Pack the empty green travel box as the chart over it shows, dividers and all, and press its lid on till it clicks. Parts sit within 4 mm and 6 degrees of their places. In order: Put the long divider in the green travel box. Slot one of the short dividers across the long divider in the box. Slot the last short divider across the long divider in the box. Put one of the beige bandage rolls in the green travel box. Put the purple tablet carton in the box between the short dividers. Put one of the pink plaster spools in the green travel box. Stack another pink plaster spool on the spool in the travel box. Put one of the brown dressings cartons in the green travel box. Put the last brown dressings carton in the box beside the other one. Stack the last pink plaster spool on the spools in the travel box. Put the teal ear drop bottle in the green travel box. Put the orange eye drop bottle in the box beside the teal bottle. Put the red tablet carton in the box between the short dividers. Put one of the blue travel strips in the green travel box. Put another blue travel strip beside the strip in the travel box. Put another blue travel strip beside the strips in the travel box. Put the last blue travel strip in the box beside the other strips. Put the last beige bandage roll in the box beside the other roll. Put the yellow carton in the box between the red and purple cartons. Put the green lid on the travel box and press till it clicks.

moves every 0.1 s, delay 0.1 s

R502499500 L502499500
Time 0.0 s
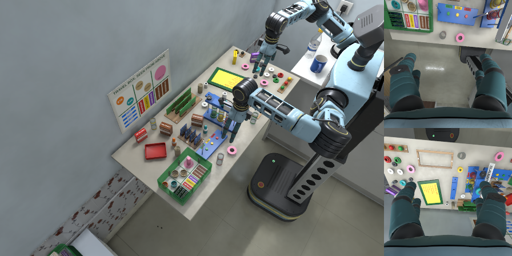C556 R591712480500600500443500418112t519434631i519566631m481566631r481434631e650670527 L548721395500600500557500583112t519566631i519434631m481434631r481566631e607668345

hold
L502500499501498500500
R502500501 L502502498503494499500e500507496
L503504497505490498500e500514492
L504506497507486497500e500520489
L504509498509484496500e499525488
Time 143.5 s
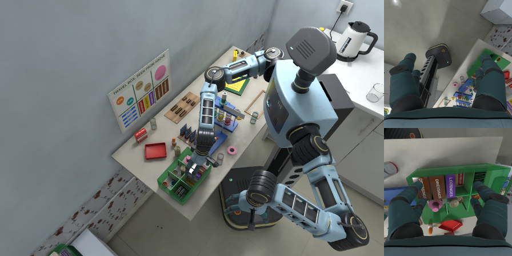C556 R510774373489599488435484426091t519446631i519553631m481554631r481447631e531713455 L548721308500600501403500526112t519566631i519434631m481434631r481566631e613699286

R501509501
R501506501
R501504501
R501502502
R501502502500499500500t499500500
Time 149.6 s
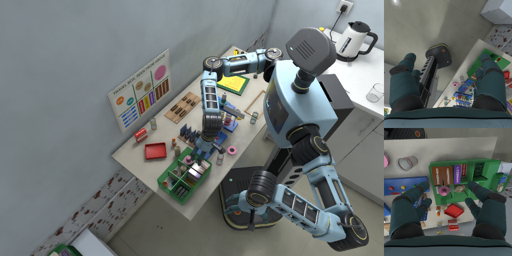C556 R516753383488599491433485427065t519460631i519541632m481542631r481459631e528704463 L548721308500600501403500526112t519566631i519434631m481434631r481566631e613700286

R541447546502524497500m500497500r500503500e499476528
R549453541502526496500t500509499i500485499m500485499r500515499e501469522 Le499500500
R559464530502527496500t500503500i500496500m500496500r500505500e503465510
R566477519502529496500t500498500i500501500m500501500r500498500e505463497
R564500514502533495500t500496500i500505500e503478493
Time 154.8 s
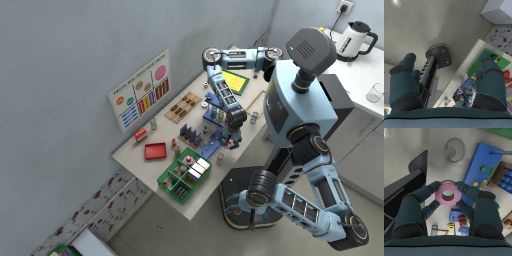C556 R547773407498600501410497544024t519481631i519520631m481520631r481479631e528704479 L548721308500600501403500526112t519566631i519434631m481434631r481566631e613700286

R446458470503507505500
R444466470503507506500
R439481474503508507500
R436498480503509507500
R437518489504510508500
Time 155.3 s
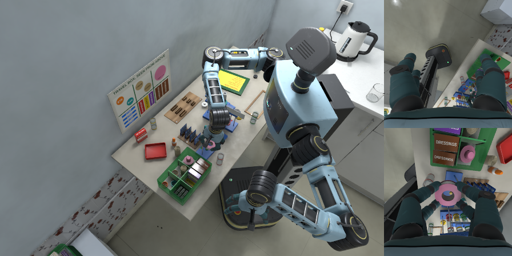C556 R522756395492599506416489553023t519481631i519520631m481520631r481479631e528696468 L548721308500600501403500526112t519566631i519434631m481434631r481566631e613700286

R446532496504509508500
R463538500503506506500
R480536501501503504500
R493526502
R498516502
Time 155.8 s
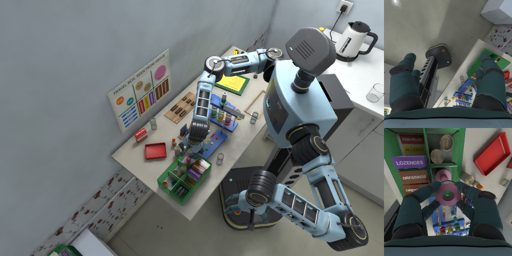C556 R501768392485598513424480561023t519481631i519520631m481520631r481479631e529701458 L548721308500600501403500526112t519566631i519434631m481434631r481566631e613700286

R501508502
R501504502
R501502501
hold
hold
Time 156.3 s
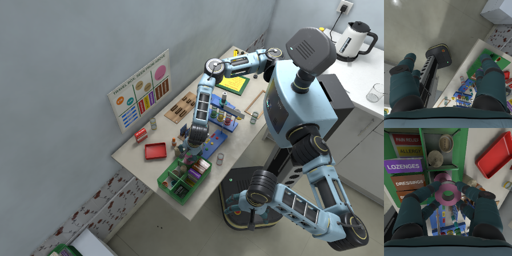C556 R500773393484598513424479562023t519481631i519520631m481520631r481479631e529703458 L548721308500600501403500526112t519566631i519434631m481434631r481566631e613700286

hold
hold
R501507502
R502515501
R502520501499500500500
R502519501
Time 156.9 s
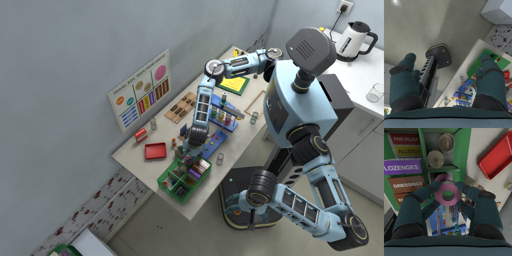C556 R500776392484598513424479561023t519481631i519520631m481520631r481479631e529704458 L548721308500600501403500526112t519566631i519434631m481434631r481566631e613700286

R502512501
hold
hold
Ri501489497m501488497r501512496
hold
Rt499506498i501491497m501491497r501509497
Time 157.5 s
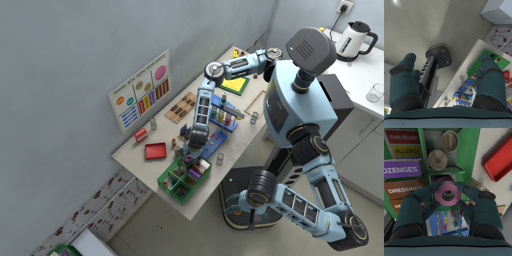C556 R500780392484598512424480562023t519481631i519520631m481520631r481480631e530707457 L548721308500600501403500526112t519566631i519434631m481434631r481566631e613700286

Rt500502499i500497499m500497499r500503499
Rt500499500i500501500m500501500r500499500
Rt500497500i500503500m500503500r500497500
Rt500495500i500504500m500504500r500495500
Rt500490500i500508500m500508500r500491500
hold
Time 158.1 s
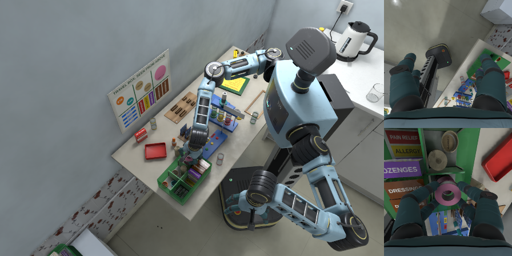C556 R500780392484598512424480562033t519476631i519525631m481525631r481475631e530707457 L548721308500600501403500526112t519566631i519434631m481434631r481566631e613700286

Rt499496500i500504500m500504500r500496500
R501498502i500501500m500501500r500499500
R501492502
R501486502
R501482501
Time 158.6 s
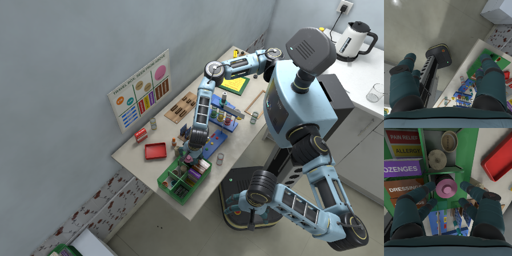C556 R500779392484598512424480562043t518470631i519530631m481530631r481470631e529706457 L548721308500600501403500526112t519566631i519434631m481434631r481566631e613700286

R501482501
R501487501
hold
hold
hold
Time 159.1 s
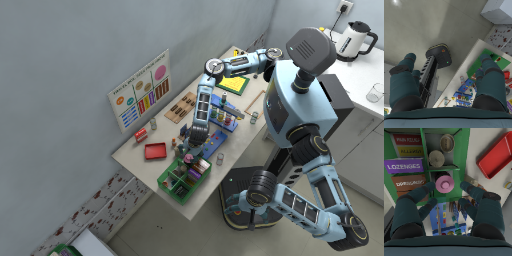C556 R500773392484598512424480562043t518470631i519530631m481530631r481470631e529703458 L548721308500600501403500526112t519566631i519434631m481434631r481566631e613700286

R501492504499504500500
R502486507498510501500t500506499i500491498m500491498r500509498
R503482513497521501500t500503500i500497500m500497500r500503500
R505484518496531501500t500508499i500488498m500487498r500512498
R506488523495539501500t500500501i500502501m500502501r500499501
R506492526494543502500t500498501
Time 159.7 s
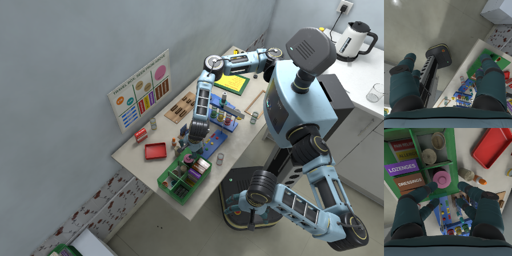C556 R501768396486598512439481577033t518475630i519524630m481523630r481476630e528701462 L548721308500600501403500526112t519566631i519434631m481434631r481566631e613700286

R507495529494544503500
R508496532495545504500
R511496537496545504500
R513496541497545504500e502494536
R514496545497545505500
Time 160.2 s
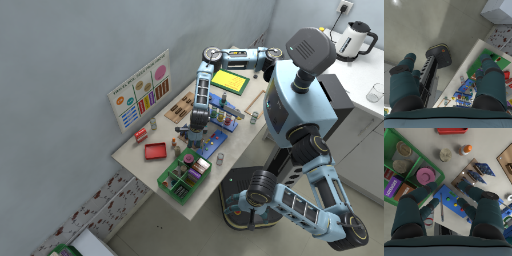C556 R505766408489599512501488599037t518473631i519527631m481527631r481474631e528700476 L548721308500600501403500526112t519566631i519434631m481434631r481566631e613700286

R516497548498545506500
R517500548499545506500
R519502546500545505500
R520505542501545505500
R522507540502545505500
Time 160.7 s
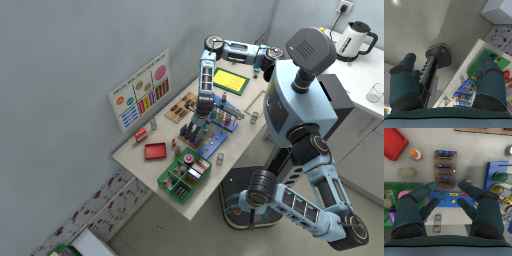C556 R512765428490598516565495576038t518473631i519527631m481527631r481474631e531699494 L548721308500600501403500526112t519566631i519434631m481434631r481566631e613700286

R522510536503544505500
R522513533503542505500
R518517526503534504500
R513519520502525502500
R508517512502514501500
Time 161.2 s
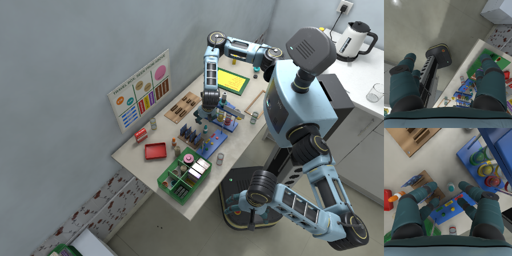C556 R521770443495597524598500522038t518473631i519527631m481527631r481474631e536701504 L548721308500600501403500526112t519566631i519434631m481434631r481566631e613700286

R504513505
R502508501
R501504500
hold
R501500501499500500500
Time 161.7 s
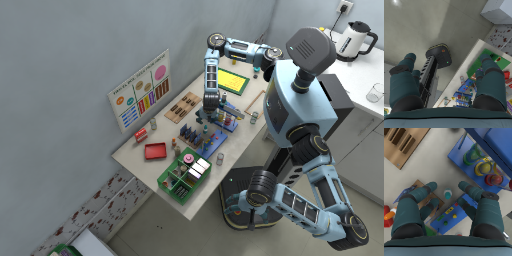C556 R523775445497596526600500509038t518473631i519527631m481527631r481474631e536704505 L548721308500600501403500526112t519566631i519434631m481434631r481566631e613700286

hold
hold
R500510501t500506500i500495500m500495500r500505500
R500520500
R500525500t500506500i500495500m500495500
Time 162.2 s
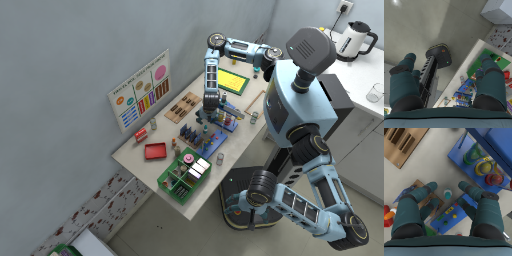C556 R523776445497597525600500509035t518474631i519526631m481526631r481475631e536705505 L548721308500600501403500526112t519566631i519434631m481434631r481566631e613700286

R501521500t500502500i500498500m500498500r500501500e498507494
R501513501500500500500t500506498i500491498m500491498r500509498
Rt500501500i500498500m500498500r500502500
Rt500505498i500494498m500493498r500506498
Rt500498501i500502501m500502501r500498501
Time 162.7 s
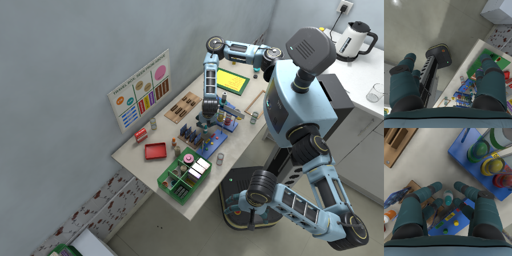C556 R523784445498597526600500509019t518482630i519518630m481518630r481482630e535708503 L548721308500600501403500526112t519566631i519434631m481434631r481566631e613700286

hold
Rt500503501i500498501m500497501r500502501
Ri500496500
Rt500506500i500495500m500495500r500504500
Rt500505500i500495500m500495500r500504500
Rt500505500i500496500m500499500r500499500
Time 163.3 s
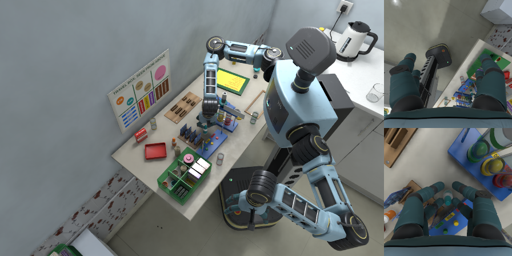C556 R523784445498597526600500509011t518487631i519514631m481515631r481484631e535708503 L548721308500600501403500526112t519566631i519434631m481434631r481566631e613700286

Rt500505500i500495500r500499500
Rt500505500i500495500m500500499
Rt500505500i500495500
Ri500495500
Rt500502499i500498499m500497499r500503499
Rt500503498i500496498m500494498r500506498
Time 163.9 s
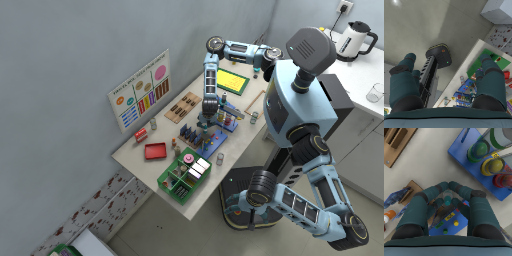C556 R523784445498597526600500509000t518494632i519508631m481515631r481483631e535708503 L548721308500600501403500526112t519566631i519434631m481434631r481566631e613700286

hold
R501498501t500504499i500495498m500494499r500506499
R501490501
R501479501
R501463501m500495498r500505498
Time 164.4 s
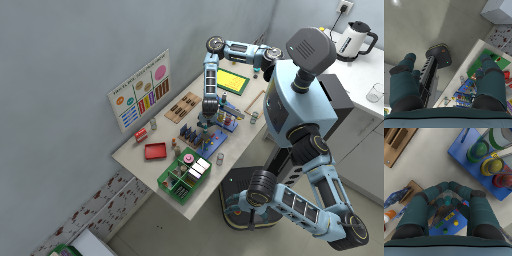C556 R523783445498597526600500509000t518495631i519508631m481513631r481485631e536707503 L548721308500600501403500526112t519566631i519434631m481434631r481566631e613700286

R500450501
R501443501
R501443501t500502498i500496498
R501453501
R501466501
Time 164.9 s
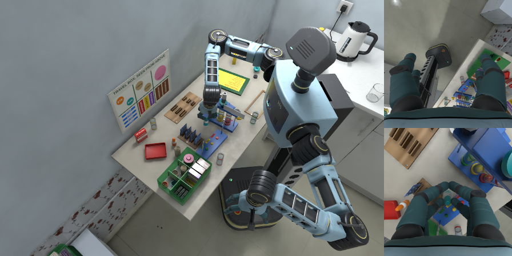C556 R523763445497597525600501509000t518495631i519508631m481513631r481485631e537699506 L548721308500600501403500526112t519566631i519434631m481434631r481566631e613700286

R501481501
hold
hold
hold
B501501501
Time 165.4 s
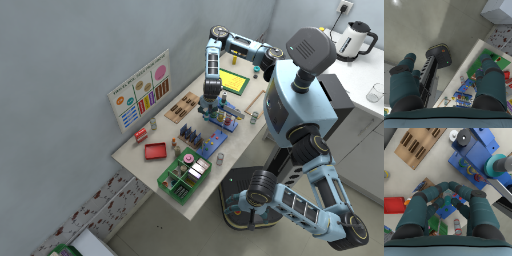C556 R523754445497597526600500509000t518495631i519508631m481513631r481485631e537695506 L548721308500600501403500526112t519566631i519434631m481434631r481566631e613700286

B507506507
B518516518
B530526529
Ri500497498 B536532535
Rt500502499 B536532535
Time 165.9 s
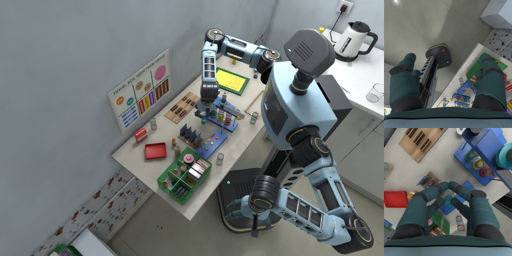C556 R517754436496597525599501514000t518495631i519508631m481513631r481485631e527695496 L548720301499600500402500521112t519566631i519434631m481434631r481566631e613700279

R499500498 B529527529
B518516518
hold
hold
hold
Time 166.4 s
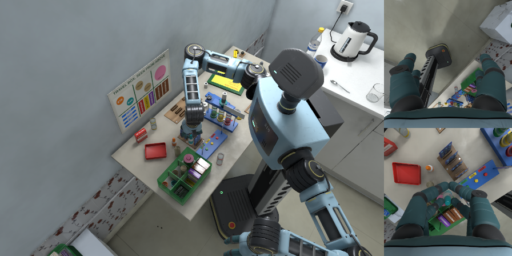C556 R502754411494596526597500522000t518495630i519508630m481513631r481485631e509695476 L545722278500600501401500513112t519566631i519434631m481434631r481566631e614700267

hold
hold
hold
hold
hold
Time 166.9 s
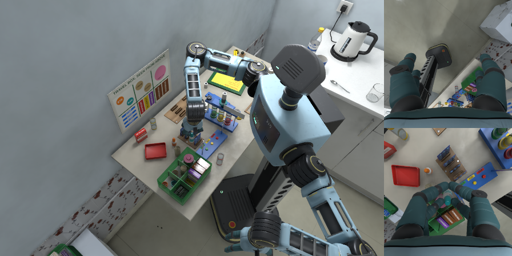C556 R503754413494597525597500522000t518495630i519508630m481513631r481485631e509695476 L545721280500600501401500513112t519566631i519434631m481434631r481566631e613700267

hold
hold
hold
hold
Ri500497499
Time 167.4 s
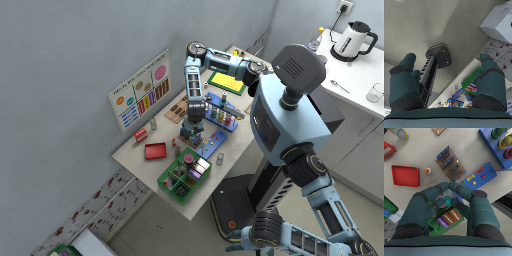C556 R503754414494597525597500522000t518495630i519508630m481513631r481485631e509695476 L546721281500600500401500513112t519566631i519434631m481434631r481566631e613700267

hold
hold
hold
hold
R499493497
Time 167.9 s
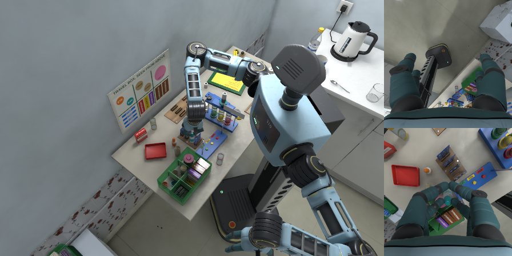C556 R503754413494597525597500522000t518495630i519508630m481513631r481485631e509695476 L546721281500600501401500513112t519566631i519434631m481434631r481566631e613700267

R496487491500501500500
R490487478500502500500
R483493464500503500500
R477500451500503500500
R474505444500504501500
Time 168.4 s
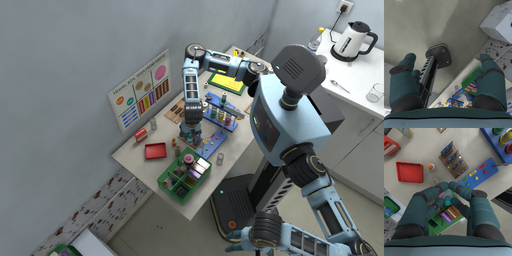C556 R500750407495597526598500520000t518495630i519508630m481513631r481485631e507694469 L546721281500600500401500513112t519566631i519434631m481434631r481566631e613700267

R472508441499504501500
R472509440499505501500
R474511442499504501500
R477514445499504501500
R482518457499503502500
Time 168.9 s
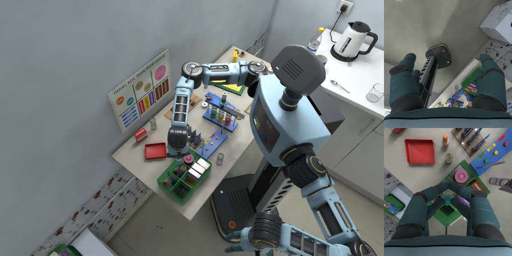C556 R487753381498596527599499513000t518495630i519508630m481513631r481485631e504696442 L546721280500600500401500513112t519566631i519434631m481434631r481566631e613700267

R488520471
R494517486
R498513496
R499507500499500501500
R500504501
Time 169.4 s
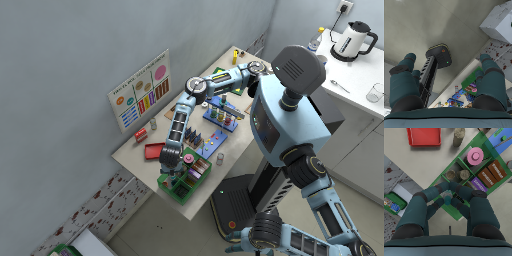C556 R481761368497596527599500511000t518495630i519508630m481513631r481485631e508700426 L546721280500600501401500513112t519566631i519434631m481434631r481566631e613700267

R501502501
Ri500496499
hold
hold
hold
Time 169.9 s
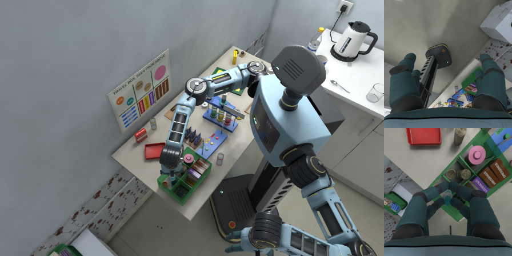C556 R481762368497596526599500511000t518495630i519508631m481513631r481485631e508701426 L546721280500600501401500513112t519566631i519434631m481434631r481566631e613700267

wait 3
R504505502499500504500
R508512503498500509500
R512521505497500514500
R513527505497500516500
R510530505497500513500
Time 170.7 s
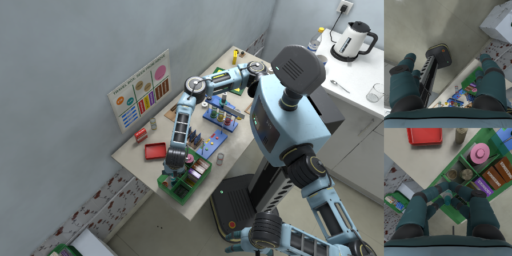C556 R483766369488596525599509511000t518495630i519508631m481513631r481485631e507701429 L546721280500600501401500513112t519566631i519434631m481434631r481566631e613700267

R507528503498500508500
R503521502
R502514501
R500506501
hold
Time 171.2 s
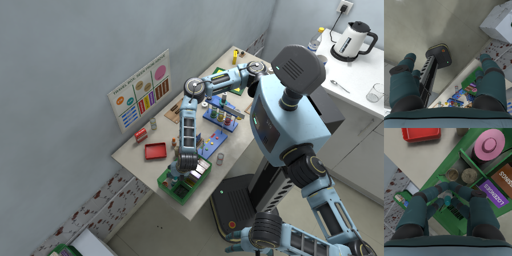C556 R485777369477594523597522510000t518495630i519508631m481513631r481485631e507705431 L546721280500600501401500513112t519566631i519434631m481434631r481566631e613700267

R501500502i500497498
hold
R501500501
Ri500497499
hold
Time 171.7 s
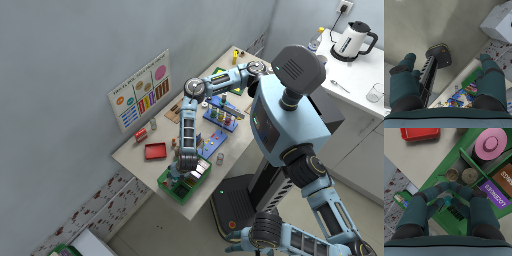C556 R485778369477595523597521510000t518495630i519508630m481513631r481485631e507706431 L546721280500600501401500513112t519566631i519434631m481434631r481566631e613700267

hold
R501502501
R501505501501500500500
R502506501
R502505501501500499500
R499503501501500494500
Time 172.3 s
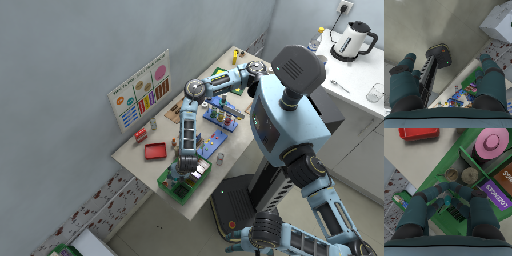C556 R485780369477594524597521510000t518495630i519508630m481513631r481485631e507707430 L546721280500600501401500513112t519566631i519434631m481434631r481566631e613700267

R494503501501500488500
R490503500502500484500
R489504500502500484500
R493503500501500489500
hold
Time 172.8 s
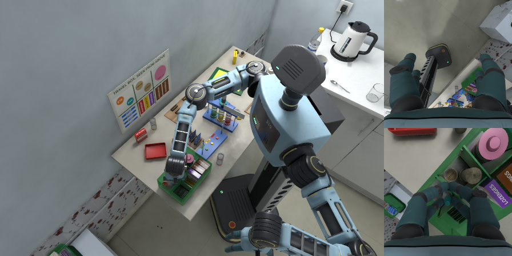C556 R482782369495596526599502510000t518495630i519508630m481513631r481485631e509710426 L546721280500600501401500513112t519566631i519434631m481434631r481566631e613700267

R500500501
R501499501500500500500
hold
hold
hold
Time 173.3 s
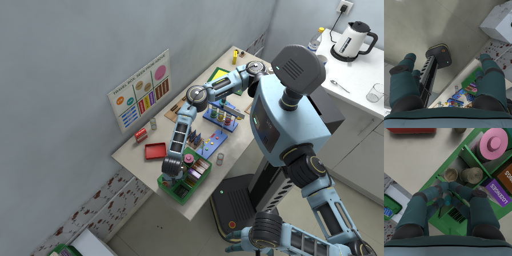C556 R482782369498596526599499510000t518495630i519508630m481513631r481485631e509710424 L546721280500600501401500513112t519566631i519434631m481434631r481566631e613700267

Rt500498500i500500499m500497499r500503499
Rt500491501i500507501m500502500r500499500
Rt500487501i500511501m500505500r500497500
Rt500489500i500510501m500505500r500497500
Rm500504500
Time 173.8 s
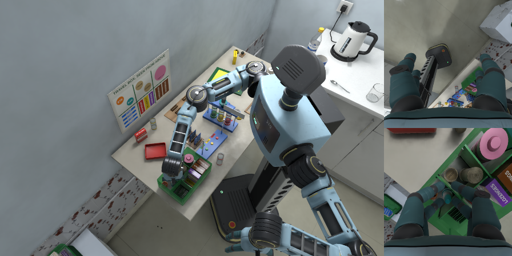C556 R482782369498596526599499511015t518484631i519515631m481516631r481483631e509710424 L546721280500600501401500513112t519566631i519434631m481434631r481566631e613700267

hold
hold
hold
hold
R501498502
R501490502
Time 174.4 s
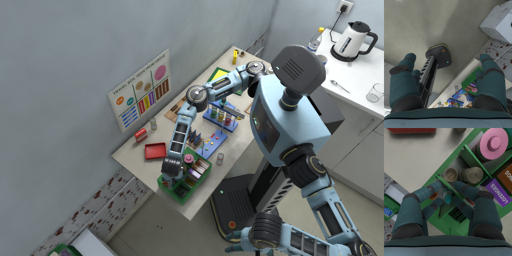C556 R482782369498596526599499511022t518481631i519519631m481519631r481481631e509710424 L546721280500600501401500513112t519566631i519434631m481434631r481566631e613700267

R500482502
R500477502
R501477502
R501484501
hold
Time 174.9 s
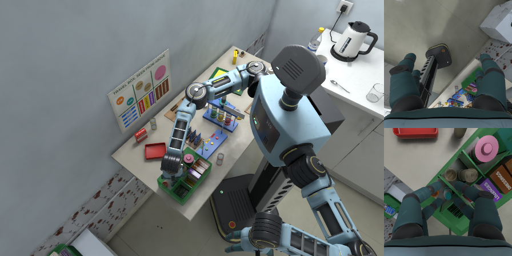C556 R482775369498597526599499511023t518481631i519519631m481519631r481481631e508707426 L546721280500600501401500513112t519566631i519434631m481434631r481566631e613700267

hold
hold
R501492505501496500500t500494500i500506500m500506500r500493500
R501485510502489501500t500493500i500508500m500508500r500492500
R500483519505478501500
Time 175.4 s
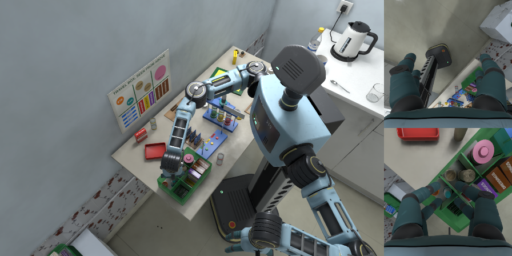C556 R482772369497596527599499513028t518477631i519522631m481522631r481478631e508706426 L546721280500600501401500513112t519566631i519434631m481434631r481566631e613700267

R499486528507469502500t500497500
R499490535509461504500
R499493539509457505500
R498495544509456506500
R497497549508456507500
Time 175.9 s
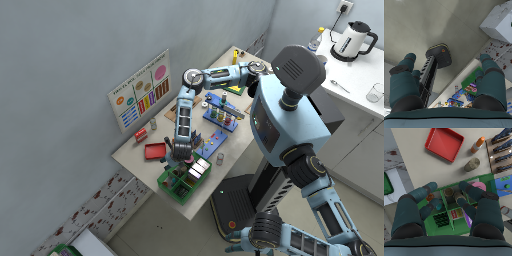C556 R481767382476592530579500561038t518473631i519527631m481527631r481473631e505699438 L546721280500600501401500513112t519566631i519434631m481434631r481566631e613700267

R495497556507456509500
R495498560506456509500
R496499557504456509500e515483577
R499500549503456509500
R501501538501455510500
